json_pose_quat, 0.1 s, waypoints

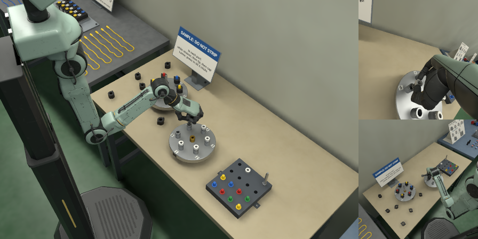R 535 -48 992, 2 -1 -100, 90 -43 2, 8, tips 23 36 128, 24 74 131, 8 53 79, -13 50 70. Base. Camera 41 -1093 2328, 25 60 -75, 92 -39 0
{"arm": {"position": [0.535, -0.048, 0.992], "rotation": [0.008, 0.846, 0.533, 0.004], "gripper": 0.008, "thumb": [0.023, 0.036, 0.128], "index": [0.024, 0.074, 0.131], "middle": [0.008, 0.053, 0.079], "ring": [-0.013, 0.050, 0.070]}, "base": [0.000, 0.000, 0.000]}

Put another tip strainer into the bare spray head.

{"arm": {"position": [0.535, -0.046, 0.989], "gripper": 0.004, "thumb": [0.023, 0.040, 0.127], "index": [0.025, 0.070, 0.129], "ring": [-0.013, 0.051, 0.070]}, "base": [0.000, 0.000, -0.001]}
